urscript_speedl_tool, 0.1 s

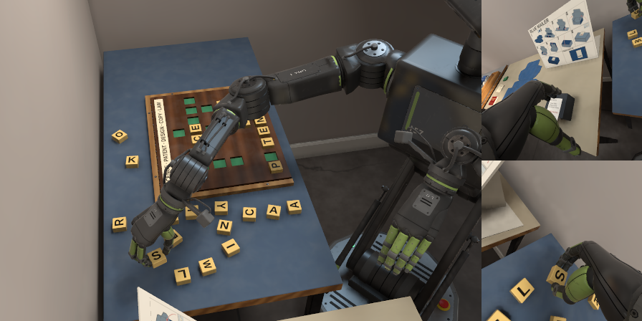R -186 937 629, -1 100 0, -84 -1 -54, 29, tips 15 25 124, 23 69 125, 6 69 125, -9 41 58, -21 40 53. L 315 794 564, -1 100 0, 67 1 75, 96, tips 15 12 123, 21 -106 124, 4 -106 125, -13 -107 122, -28 -104 102. Base. Camera 1016, 0 71 70, 100 0 0

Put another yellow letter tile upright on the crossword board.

speedl(in_tool([-0.178, -0.205, 0.001, 0.03, 0.05, -0.65]), a=5) # right
rq_move(216) # right
set_thumb([0.000, 0.000, 0.000]) # right
set_index([0.000, 0.000, 0.000]) # right
set_middle([0.000, 0.000, 0.000]) # right
set_ring([0.000, 0.000, 0.000]) # right
set_little([0.000, 0.000, 0.000]) # right
speedl(in_tool([0.006, 0.001, -0.001, 0.00, 0.00, 0.00]), a=5) # left
rq_move(0) # left
set_thumb([0.000, 0.000, 0.000]) # left
set_index([0.000, 0.000, 0.000]) # left
set_middle([0.000, 0.000, 0.000]) # left
set_ring([0.000, 0.000, 0.000]) # left
set_little([0.000, 0.000, 0.000]) # left
set_base([0.000, 0.000, 0.00])
